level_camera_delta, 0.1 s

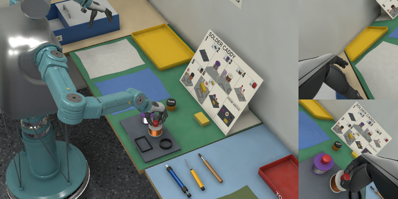R 22 1401 1399, -1 100 0, 89 1 47, 20, tips 16 28 124, 21 63 126, 4 64 125. L -262 1325 2057, 0 100 0, -88 0 -47, 96, tips 15 12 123, 21 -106 124, 4 -106 125. Base. Camera 1475, 0 67 74, 100 0 0

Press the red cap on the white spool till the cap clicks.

R500497500500500500485t500503499i500497499m500499499 L500500500 B500500500
